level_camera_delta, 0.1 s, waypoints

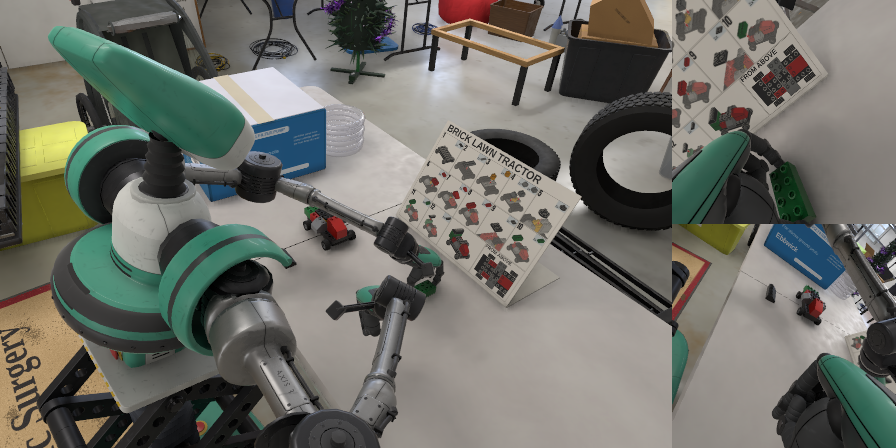R 73 787 665, 0 100 0, -22 0 98, 0, tips 21 44 80, 17 47 124, 7 44 74, -10 40 66, -22 39 60. L 220 868 864, 0 100 0, -84 0 -54, 39, tips 15 -9 124, 15 -81 125, 6 -44 63, -10 -41 57, -22 -41 51. Base. Camera 1629, 1 62 79, 100 -1 0

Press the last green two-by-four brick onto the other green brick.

R500500500500500500501t500500500i500500500m500500500r501500501l500500500 L500496500500500500485t501478498i503521497m500500500r499499499l500499499
